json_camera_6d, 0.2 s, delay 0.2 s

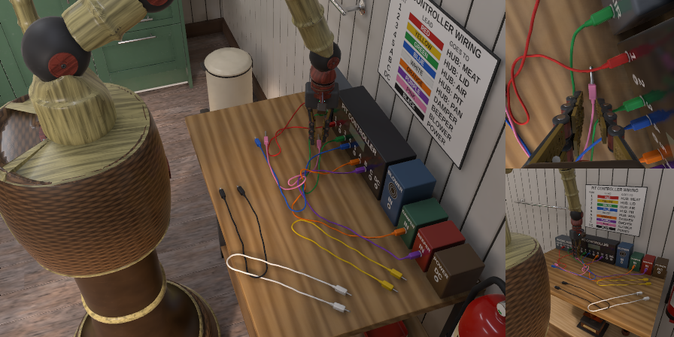R 195 -98 1548, 3 71 71, 100 2 -6, 19. Base. Camera 1088, -3 -70 -71
{"arm": {"position": [0.195, -0.098, 1.548], "rotation": [0.059, -0.708, 0.704, 0.998, 0.024, -0.060], "gripper": 0.019}, "base": [0.000, 0.000, 0.000]}

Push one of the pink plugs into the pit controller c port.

{"arm": {"position": [0.197, -0.095, 1.550], "rotation": [0.051, -0.707, 0.705, 0.998, 0.018, -0.053], "gripper": 0.018}, "base": [0.000, 0.000, 0.000]}
